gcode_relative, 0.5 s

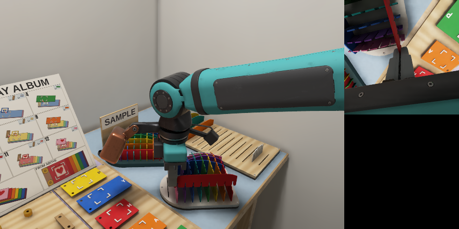R 382 421 66, 0 0 -100, -100 -5 0, 1. Base. Camera -108 450 482, 90 -4 -44, -3 -100 3

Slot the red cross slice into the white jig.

G91 G1 X-0.3 Y0.0 Z-32.6 A0.0 B0.0 C-0.3 S0.1
